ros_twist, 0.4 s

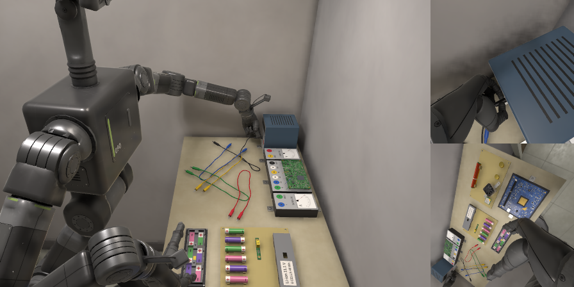R 301 -263 252, 19 94 -29, 23 -33 -92, 96, tips 15 -12 123, 21 106 124, 4 106 125, -13 107 122, -28 104 102. L 432 603 41, 40 -35 -85, 6 -91 41, 0, tips 16 -36 105, 19 -56 109, 7 -45 63, -10 -43 56, -22 -41 51. Base. Camera 441 -748 835, -13 84 -52, 99 16 1

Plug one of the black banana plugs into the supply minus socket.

right_twist: {linear: {x: 0.002, y: 0.001, z: 0.000}, angular: {x: 0.00, y: 0.00, z: 0.00}}
right_gripper: {position: 0.096}
right_thumb: {thumb_x: 0.000, thumb_y: 0.000, thumb_z: 0.000}
right_index: {index_x: 0.000, index_y: 0.000, index_z: 0.000}
right_middle: {middle_x: 0.000, middle_y: 0.000, middle_z: 0.000}
right_ring: {ring_x: 0.000, ring_y: 0.000, ring_z: 0.000}
right_little: {little_x: 0.000, little_y: 0.000, little_z: 0.000}
left_twist: {linear: {x: -0.008, y: 0.001, z: -0.004}, angular: {x: 0.00, y: 0.00, z: 0.00}}
left_gripper: {position: 0.001}
left_thumb: {thumb_x: -0.013, thumb_y: 0.047, thumb_z: 0.024}
left_index: {index_x: -0.006, index_y: -0.045, index_z: 0.031}
left_middle: {middle_x: 0.000, middle_y: 0.000, middle_z: 0.000}
left_ring: {ring_x: 0.000, ring_y: 0.000, ring_z: 0.000}
left_little: {little_x: 0.000, little_y: 0.000, little_z: 0.000}
cmd_vel: {linear: {x: 0.000, y: 0.000}, angular: {z: 0.000}}
